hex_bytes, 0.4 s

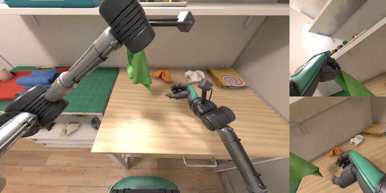R 126 322 335, -71 47 53, 59 -1 81, 37, tips 15 21 124, 21 73 125, 4 73 125, -12 73 122, -28 76 110. L -36 94 384, -10 71 70, 9 71 -70, 0, tips 15 -55 122, 21 -65 125, 4 -59 124, -13 -58 122, -27 -60 110. Base. Head 0 36. Camera 458, 0 73 68, 100 0 0

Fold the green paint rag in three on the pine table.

8347D78A28008008009BF800800800800800800800800800800800800800800800800800800800800800FFF800800800800800800800800800800800800800800800800800800800800
